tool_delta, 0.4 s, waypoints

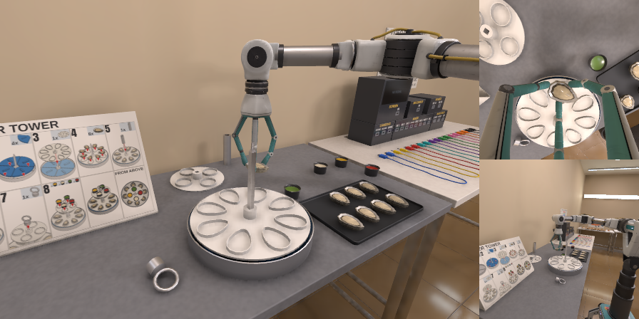R 46 303 692, 1 100 0, 82 -1 -57, 44, tips 0 -28 199, 25 14 199, -25 14 199. Base. Camera 1253, 1 38 92, 100 -1 0

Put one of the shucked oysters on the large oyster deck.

R366459501501500473485t500505499i492496498m509496498 B500500500
